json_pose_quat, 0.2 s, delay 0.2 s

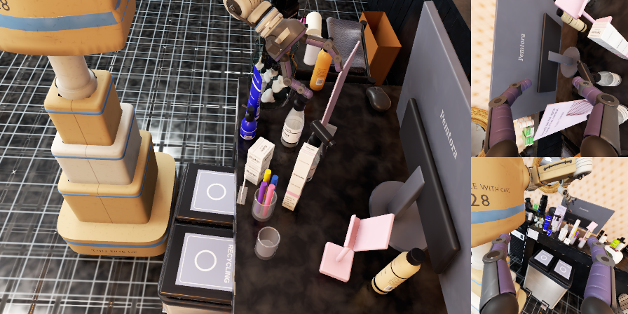R 329 -97 1250, -34 94 -7, 91 35 24, 126, tips 0 -74 146, 0 74 147. L 291 696 1234, 45 76 -47, 10 -56 -82, 69, tips 0 47 147, 0 -38 147. Camera 892 490 1760, -59 3 -81, -2 100 6
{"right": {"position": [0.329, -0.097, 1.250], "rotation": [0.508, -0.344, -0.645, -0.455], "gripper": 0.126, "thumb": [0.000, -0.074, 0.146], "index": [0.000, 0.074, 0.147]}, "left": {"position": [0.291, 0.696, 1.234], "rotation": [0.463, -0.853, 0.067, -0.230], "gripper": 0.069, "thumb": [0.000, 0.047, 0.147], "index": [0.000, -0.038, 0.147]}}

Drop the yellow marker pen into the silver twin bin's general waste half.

{"right": {"rotation": [0.508, -0.343, -0.646, -0.455]}, "left": {"position": [0.316, 0.713, 1.219], "rotation": [0.597, -0.754, 0.234, -0.142], "gripper": 0.044, "thumb": [0.000, 0.031, 0.147], "index": [0.000, -0.026, 0.147]}}
